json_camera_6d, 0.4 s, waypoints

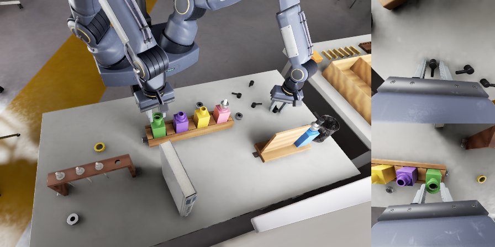R -98 -27 679, -6 56 83, -89 35 -30, 35. L 404 -64 888, -6 56 83, -98 -17 4, 33. Base. Camera 693, 5 -56 -83
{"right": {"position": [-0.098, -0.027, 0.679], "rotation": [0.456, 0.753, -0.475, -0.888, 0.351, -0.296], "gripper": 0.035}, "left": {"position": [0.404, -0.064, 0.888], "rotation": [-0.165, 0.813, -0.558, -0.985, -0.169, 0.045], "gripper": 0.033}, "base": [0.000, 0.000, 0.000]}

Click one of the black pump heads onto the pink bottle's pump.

{"right": {"position": [-0.099, -0.025, 0.681], "rotation": [0.694, 0.615, -0.373, -0.717, 0.553, -0.424], "gripper": 0.027}, "left": {"position": [0.403, -0.063, 0.888], "rotation": [-0.165, 0.813, -0.558, -0.985, -0.169, 0.045], "gripper": 0.006}, "base": [0.000, 0.000, 0.000]}
